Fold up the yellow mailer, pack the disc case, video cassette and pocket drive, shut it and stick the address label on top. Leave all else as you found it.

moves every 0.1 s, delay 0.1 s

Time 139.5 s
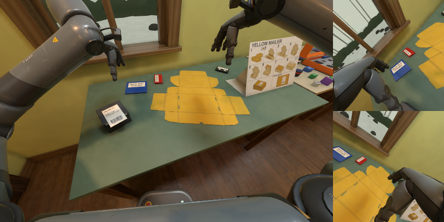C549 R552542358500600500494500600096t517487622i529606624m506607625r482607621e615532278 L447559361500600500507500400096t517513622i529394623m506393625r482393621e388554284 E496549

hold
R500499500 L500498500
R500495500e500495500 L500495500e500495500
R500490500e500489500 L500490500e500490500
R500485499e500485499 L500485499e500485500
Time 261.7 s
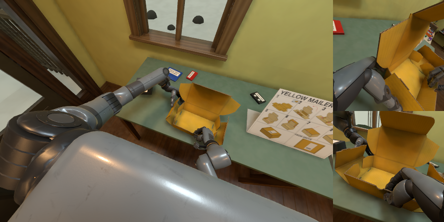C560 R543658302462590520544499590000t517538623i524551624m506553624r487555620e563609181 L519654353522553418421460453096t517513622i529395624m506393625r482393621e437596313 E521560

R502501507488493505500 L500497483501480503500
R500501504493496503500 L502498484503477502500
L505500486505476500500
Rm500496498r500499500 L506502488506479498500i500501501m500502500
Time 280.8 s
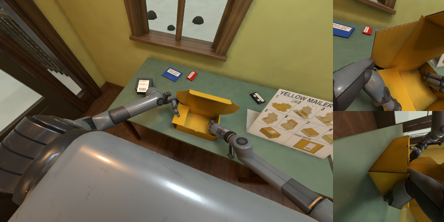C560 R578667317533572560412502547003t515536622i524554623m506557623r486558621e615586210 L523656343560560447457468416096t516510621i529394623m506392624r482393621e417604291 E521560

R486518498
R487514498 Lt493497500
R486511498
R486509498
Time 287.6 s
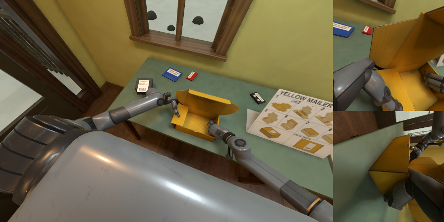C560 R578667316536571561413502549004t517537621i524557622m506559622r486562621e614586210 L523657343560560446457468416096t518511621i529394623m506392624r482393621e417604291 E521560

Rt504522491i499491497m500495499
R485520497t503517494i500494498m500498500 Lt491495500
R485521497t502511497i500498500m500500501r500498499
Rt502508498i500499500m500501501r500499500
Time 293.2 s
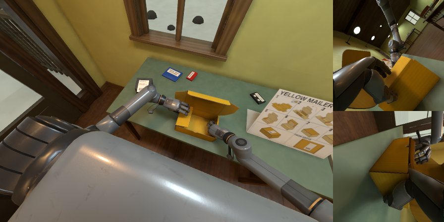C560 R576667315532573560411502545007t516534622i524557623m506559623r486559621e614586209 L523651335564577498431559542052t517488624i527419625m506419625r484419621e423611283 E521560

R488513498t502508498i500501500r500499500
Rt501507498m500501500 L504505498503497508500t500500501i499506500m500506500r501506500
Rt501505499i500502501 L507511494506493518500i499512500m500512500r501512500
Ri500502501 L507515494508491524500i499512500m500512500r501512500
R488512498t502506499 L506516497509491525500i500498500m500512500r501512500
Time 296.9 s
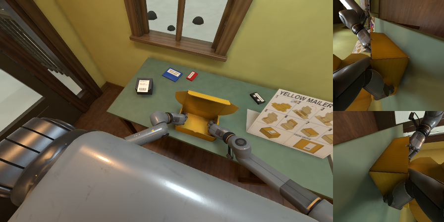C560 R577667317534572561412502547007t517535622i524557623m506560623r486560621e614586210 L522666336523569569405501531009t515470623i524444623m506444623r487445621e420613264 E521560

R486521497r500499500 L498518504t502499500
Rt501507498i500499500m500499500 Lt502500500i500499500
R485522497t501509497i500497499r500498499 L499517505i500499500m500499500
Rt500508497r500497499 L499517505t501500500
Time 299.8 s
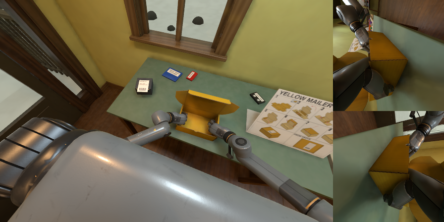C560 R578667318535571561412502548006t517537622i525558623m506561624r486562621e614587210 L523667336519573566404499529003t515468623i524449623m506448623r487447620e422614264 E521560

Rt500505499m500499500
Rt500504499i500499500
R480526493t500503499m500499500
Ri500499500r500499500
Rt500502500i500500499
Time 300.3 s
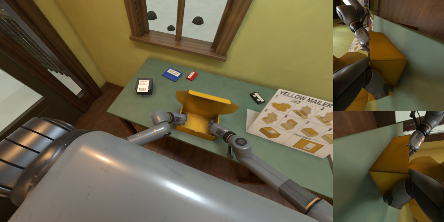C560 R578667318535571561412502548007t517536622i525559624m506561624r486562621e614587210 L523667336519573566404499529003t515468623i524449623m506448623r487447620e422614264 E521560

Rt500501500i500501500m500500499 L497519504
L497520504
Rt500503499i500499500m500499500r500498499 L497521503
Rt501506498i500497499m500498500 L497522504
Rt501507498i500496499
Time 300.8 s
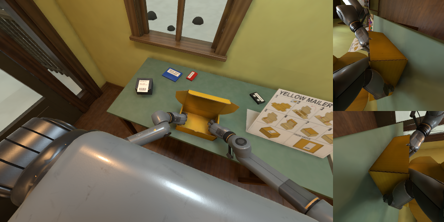C560 R578667318535571561412502548009t517536622i525560623m506562624r486563621e613588210 L523668336519573566404499528003t515468623i524449623m506448623r487447620e422614264 E521560

Ri500497499
Rt501506498
Rt500504498i500499499
Rt500503499i500499500 L497522504
hold
Rt501508498i500496499m500498499
hold
Rt501507498i500497499
Rt501505498i500498499
Rt501504499i500499500m500499500
Rt500502500r500499500 Lt504479493i499509496m500504498r500502499
Rt500501500i500499500m500499500r500499500 Lt499500500i500501500m500501500r500501500
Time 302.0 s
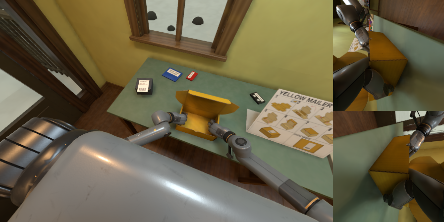C560 R579667318535571561412502548007t517536622i525559623m506561624r486562621e614588211 L523668336519573566404499528003t515468623i524449623m506448623r487447620e422615264 E521560

R480526493t500499500i500501500m500501500r500501500 Lt500501500i500499500m500499500r500499500
Rt500499500i500502500m500502500r500502500 Lt500501500i500498500m500498500r500498500
R480523493t500498500i500503500m500503500r500503500 L497517504t501500500i500497500m500497500r500497500
R479517493t500498500i500503500m500503500r500503500 L498507503t501501499i500497500m500497500r500496500
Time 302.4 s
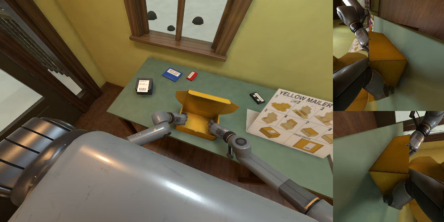C560 R578667318535571561412502548010t517534622i525560624m506563624r486564621e613587210 L523668336520573566404499529008t514472623i524448623m506447623r487446620e422614265 E521560

R478514493t500489500i501510500m500509500r499508500 L499501503t502505500i501489501m500489501r499490500
R479511493t500480501i502519501m500514500r499512500 L499499503t502511500i502483501m500484501r499485501
R481503495499489503500t501472500i503530501m500518500r499513500 L499493504500503498500t502515500i502479501m500484501r498481501
R485491498491481508500t501469499i504538501m500518501r499515500e509488513 L499483506490505501500t501516500i502480501m500482501r498481501
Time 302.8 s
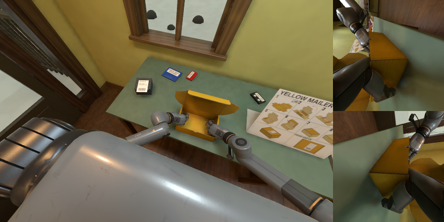C560 R575667315531574560410502544033t517520623i525563621m506574624r485574621e614585209 L522666334521571567405499531029t516479623i525434624m506433624r486433621e419614262 E521560

R490478502484482512500t501469496i504545497m500518500r498517500e517471527 L500474504481505504500t500516500i502481500m500480500r499485501
R497470500478491511500t500485499i502517499m500513500r499516500e520456534 L500470499476502506500t500517500i502482500m500479500r498483500
R498468494475498509500t500500501i500498501 L498469494474501508500t500511500i501486500m500485500r499485499
R499469491474500508500t499508502i499489503 L497468491473501509500
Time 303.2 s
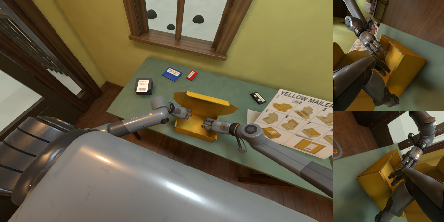C560 R571658313508591541404496526095t517489621i529606622m506595625r483594621e621571220 L521655334517589543406502534074t517499623i528409625m506409625r484411622e415608278 E521560

R509474488476502509500t499507502 L487473494476499507500m500497500e502489526
R527482484479506508500t500504501 L468482503480495506500e488488509
R542489480485512507500 L453490510484489503500e475486493
R551494477492519507500t500501500 L444494512489482499500e466486476
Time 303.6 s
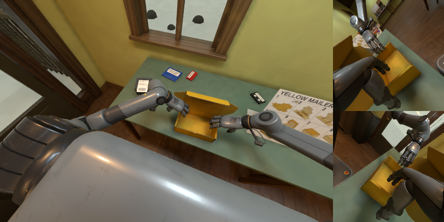C560 R578648306498599510406494535083t517497624i528596624m506596624r483596621e625559225 L511645333507599512404503528082t517503623i528404625m506404625r483404621e413603289 E521560

R552497475498524506500 L441497512493476497500e464488463
R550499476501527505500 L443499512497472496500e469489454
R545501479502526504500 L450501511499474496500e477491455
R537502484502521502500 L459502509500479497500e485493463
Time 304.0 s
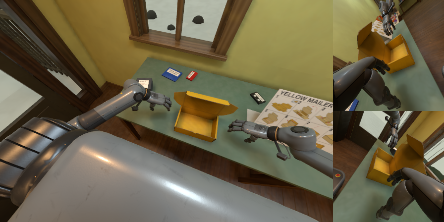C560 R601646296492599509426488566082t517498624i528596624m506596624r483596621e625551210 L487644339509599507401510491082t517503623i528404625m506404625r483404621e399597275 E521560

R525502490501514501500 L473502507500486499500e492497475
L489502504500494500500
R502501500 L498501502
R500501500
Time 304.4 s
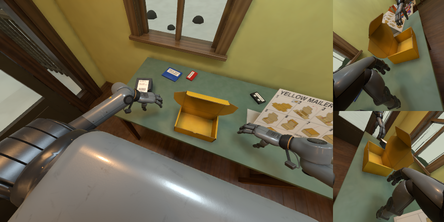C560 R609646292492599512439486578082t517498624i528596624m506596624r483596621e624548203 L477644341510599508404512474082t517503623i528404625m506404625r483404621e394595264 E521560

hold
hold
hold
R499501500 L499500498
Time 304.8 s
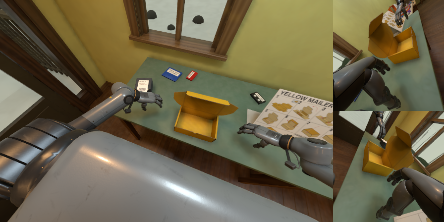C560 R609646292492599512438486577082t517498624i528596624m506596624r483596621e624547203 L477644341510599508404512474082t517503623i528404625m506404625r483404621e394595264 E521560

R498501500
hold
hold
L504483509501497497500
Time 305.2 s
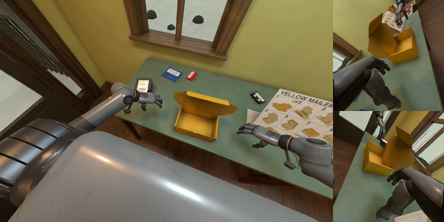C560 R609647292492599511438486577082t517498624i528596624m506596624r483596621e624548202 L477644340510599508404512475082t517503623i528404625m506404625r483404621e394595263 E521560

L509464518502494493500
L513455522502493492500
L514452524502493491500
L513451525502493491500
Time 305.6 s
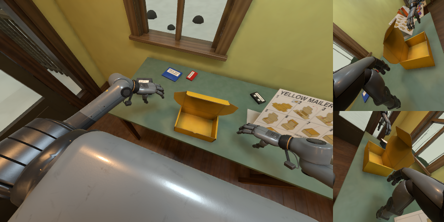C560 R609647292492599511438486577082t517498624i528596624m506596624r483596621e624547202 L482628349519597512408522467082t517503623i528404625m506404625r483404621e395596267 E521560

L513451525503492491500
L514451525503492491500
L514452525503493491500e515506524
L513454524503493491500
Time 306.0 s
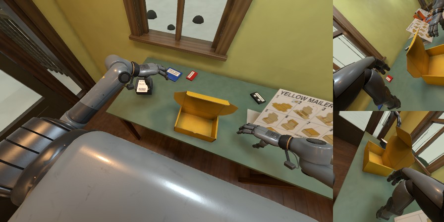C560 R609647292492599511438486577082t517498624i528596624m506596624r483596621e624548202 L488606360530593519417535458082t517503623i528404625m506404625r483404621e399597276 E521560

L512457522502493492500
L510464518502494494500
L507472514502496495500
R500500500501500500500 L504485508501498497500
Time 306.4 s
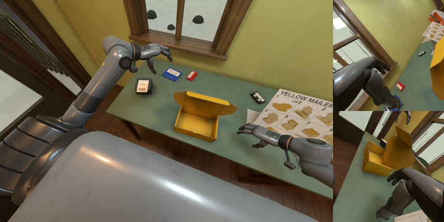C560 R609647292492599511438486577082t517498624i528596624m506596624r483596621e624548202 L494588369538589525425545451082t517503623i528404625m506404625r483404621e405598287 E521560

hold
hold
hold
B501500497
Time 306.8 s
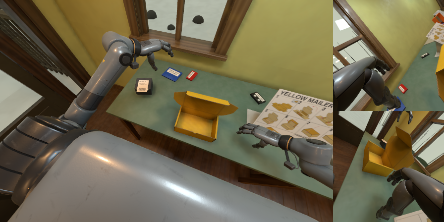C560 R609647292492599512438485577082t517498624i528596624m506596624r483596621e624548202 L494585371539588526427547451082t517503623i528404625m506404625r483404621e406598289 E521560

B506500490
L500500500 B512500478
B518499465
R502501501 L503501502500500500500 B523499454
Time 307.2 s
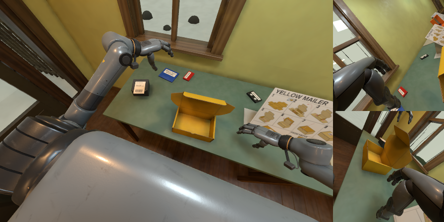C560 R609647292492599512438485577082t517498624i528596624m506596624r483596621e624548204 L494585371539588526427547451082t517503623i528404625m506404625r483404621e406598287 E521560

R502501500 B528499447
L502500500 B532498441
B535498433
R501501500 B538497428
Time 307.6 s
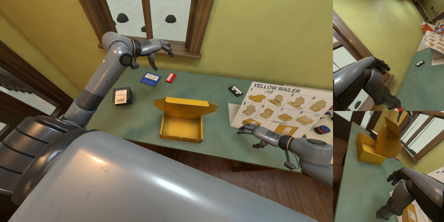C560 R609647292492599512438486577082t517498624i528596624m506596624r483596621e624548204 L495585371540588526427547451082t517503623i528404625m506404625r483404621e404598285 E521560

B540497426
L502501500 B540497425
R501500499 L502500500 B540497426
B539497427
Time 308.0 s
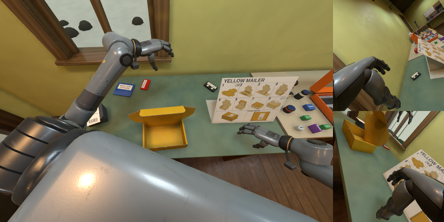C560 R609647291492599512438486577082t517498624i528596624m506596624r483596621e623548203 L495586370539588526427547451082t517503623i528404625m506404625r483404621e404598284 E521560

R500499499500501500500 B537497431
B533498438
R500500500500500500500 B529498446
B525498454
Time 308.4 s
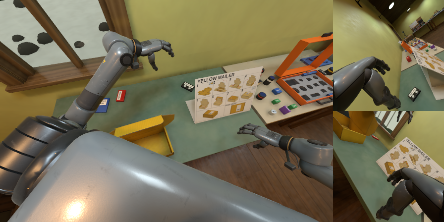C560 R609647291492599512439486578082t517498624i528596624m506596624r483596621e623547202 L495586371539588526427547451082t517503623i528404625m506404625r483404621e404598285 E521560

R499499499 L498499498 B520499463
B515499474
R498499500 B509499484
L497500499
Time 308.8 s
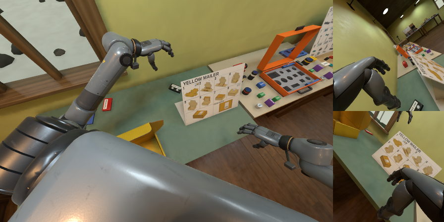C560 R609647292492599512439486578082t517498624i528596624m506596624r483596621e623547202 L495585370539588526427547451082t517503623i528404625m506404625r483404621e405598288 E521560

hold
R499499499
hold
hold
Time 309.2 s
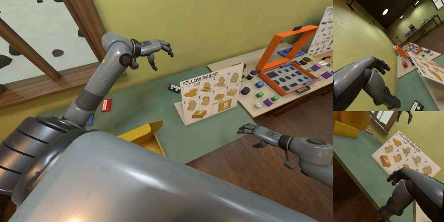C560 R609647292492599512439485578082t517498624i528596624m506596624r483596621e624548203 L494585371539588526427547451082t517503623i528404625m506404625r483404621e407598289 E521560

L508519510496496502500 B500500500
L514537518493492504500
L517546523491491505500
L519550525491490506500
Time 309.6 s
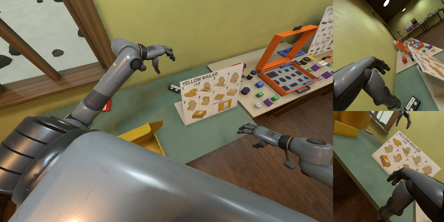C560 R609647292492599512439486578082t517498624i528596624m506596624r483596621e624548202 L498596376534591522429540442082t517503623i528404625m506404625r483404621e410599291 E521560

L520552525491489506500
L520552525490489505500
L520551525490489505500
L519551525491490506500
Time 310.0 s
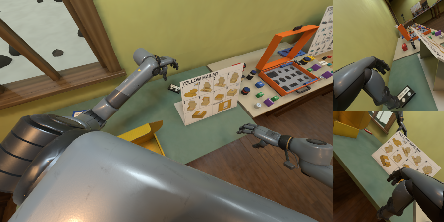C560 R609647292492599512439486578082t517498624i528596624m506596624r483596621e624548202 L506620386523597512437524426082t517503623i528404625m506404625r483404621e421603297 E521560

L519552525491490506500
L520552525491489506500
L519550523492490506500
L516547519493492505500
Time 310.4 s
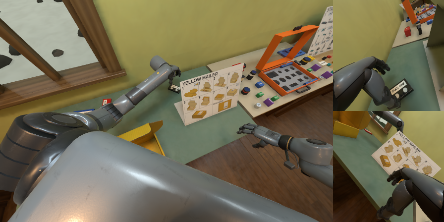C560 R609647292492599512439486578082t517498624i528596624m506596624r483596621e624548202 L514643397513599500448507415082t517503623i528404625m506404625r483404621e438603305 E521560

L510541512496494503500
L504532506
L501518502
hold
